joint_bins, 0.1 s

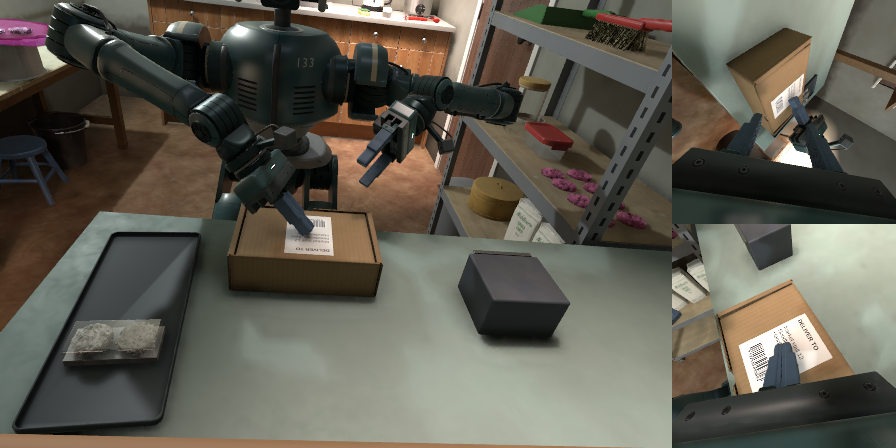R joints 110 17 -111 86 -53 35 -25, 523 89 86, 17 67 -72, 97 -22 1, 0. L joints 71 84 -57 137 -92 45 116, 417 190 145, 61 -58 -54, 53 -21 82, 60. Torso joints 225. Base. Camera 1079 90 463, -83 8 -55, 2 99 11

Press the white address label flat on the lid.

128 128 128 128 128 128 128 11 129 134 131 123 144 133 99 139 128 128 128 128
